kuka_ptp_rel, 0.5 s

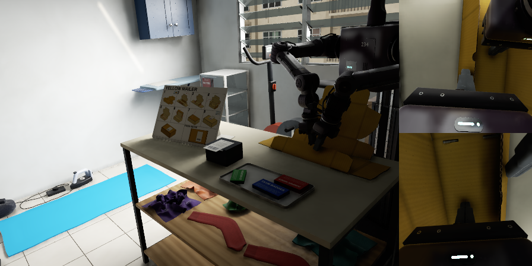R joints 92 7 -112 93 -60 4 70, 405 65 816, -4 15 -99, 96 27 0, 0. L joints 87 57 -102 111 -57 1 68, 460 154 859, 11 -35 -93, -96 -28 -1, 0. Torso joints 701. Base. Camera 1218 1077 1337, -27 -91 -32, -95 32 -9

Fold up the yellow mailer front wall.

R: PTP_REL {A1 -0.02, A2 -0.06, A3 -0.01, A4 -0.15, A5 0.00, A6 0.08, A7 -0.07}
R: GRIP(5.0)
L: PTP_REL {A1 1.27, A2 1.04, A3 0.89, A4 -7.35, A5 -1.72, A6 5.29, A7 -6.75}
L: GRIP(0.2)
